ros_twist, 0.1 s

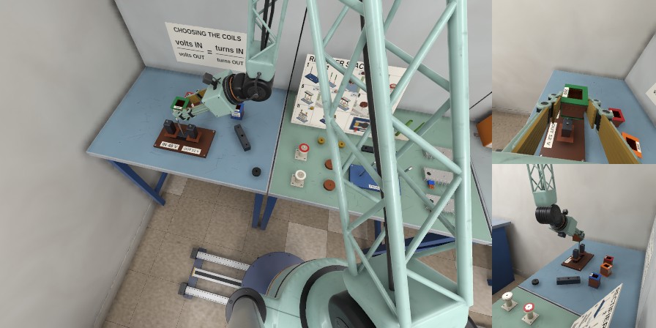R 525 606 213, -2 84 -54, 100 3 1, 53. Camera 42 227 817, 46 13 -88, 26 -96 0

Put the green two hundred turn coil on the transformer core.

twist: {linear: {x: -0.015, y: -0.029, z: -0.072}, angular: {x: 0.00, y: 0.00, z: 0.00}}
gripper: {position: 0.042}
